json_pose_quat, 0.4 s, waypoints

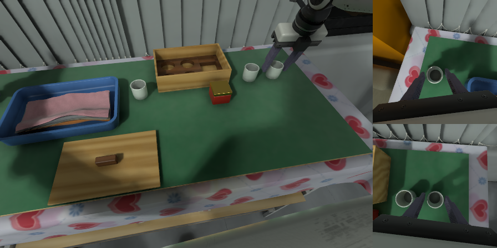R 616 -444 54, 26 -4 -96, -15 -99 0, 63. L 680 518 53, 42 13 -90, 29 -96 0, 65. Base. Head -12 53. Camera 142 -16 457, 58 -13 -80, -22 -98 0
{"right": {"position": [0.616, -0.444, 0.054], "rotation": [0.010, 0.988, -0.072, 0.135], "gripper": 0.063}, "left": {"position": [0.680, 0.518, 0.053], "rotation": [0.032, -0.964, -0.144, -0.222], "gripper": 0.065}, "base": [0.000, 0.000, 0.000], "head": [-0.217, 0.930]}

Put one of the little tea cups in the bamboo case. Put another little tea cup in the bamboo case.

{"left": {"position": [0.681, 0.518, 0.053], "rotation": [0.033, -0.964, -0.144, -0.222], "gripper": 0.062}}
